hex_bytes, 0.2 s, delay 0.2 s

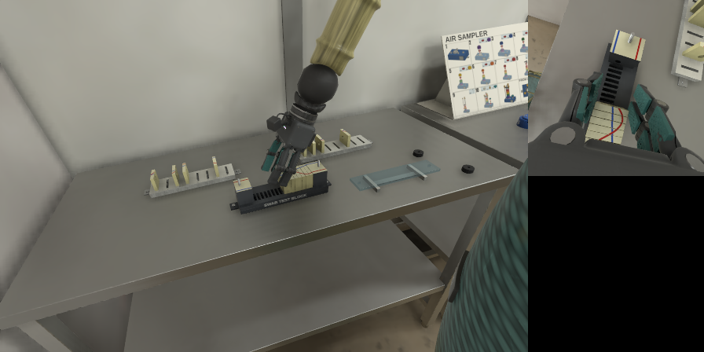R -7 378 557, -46 88 -13, -26 0 97, 51. Base. Camera 457, -5 57 82, 100 10 0

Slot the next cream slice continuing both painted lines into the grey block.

8037FF8068088048036A5800800800
